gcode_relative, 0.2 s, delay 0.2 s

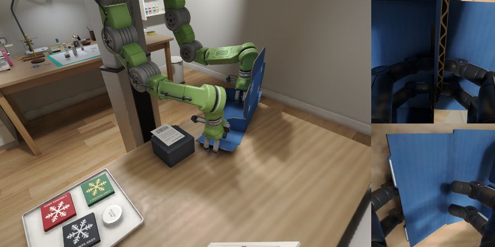R 473 -218 9, 0 31 -95, 0 95 31, 43, tips 18 -30 131, 18 29 131, -18 29 131, -18 -29 130. L 478 129 -1, 1 0 -100, -1 100 0, 0, tips 18 9 129, 18 -4 129, -18 -8 129, -18 7 129. Base. Camera 666 -798 554, -40 70 -59, 89 46 -6

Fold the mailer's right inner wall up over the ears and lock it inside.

T1 G91 G1 X0.2 Y16.5 Z18.7 A0.6 B0.0 C0.0 S42.8
